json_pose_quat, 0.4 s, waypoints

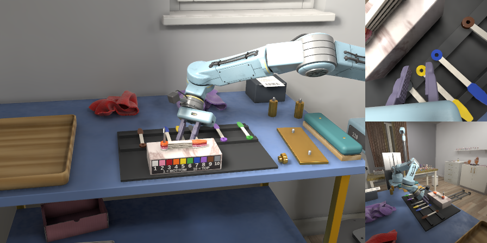R 786 34 33, 39 54 -74, 81 -59 0, 29. Camera 960 1059 547, -16 -90 -41, -99 17 1
{"arm": {"position": [0.786, 0.034, 0.033], "rotation": [0.162, -0.832, -0.425, -0.319], "gripper": 0.029}}

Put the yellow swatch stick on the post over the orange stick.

{"arm": {"gripper": 0.014}}
